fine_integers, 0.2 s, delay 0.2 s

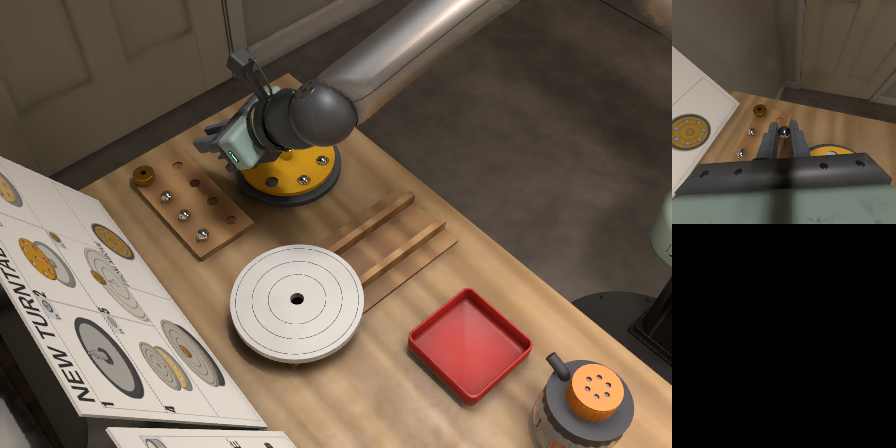R 579 -541 907, 29 -76 -59, -94 -35 0, 16. Base. Camera 894 94 1622, -39 -46 -80, -76 65 0
57864,-54123,90722,19880,-13765,10117,1630,0,0,0

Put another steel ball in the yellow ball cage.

53352,-47318,89291,19971,-13812,9991,980,-1,-12,0
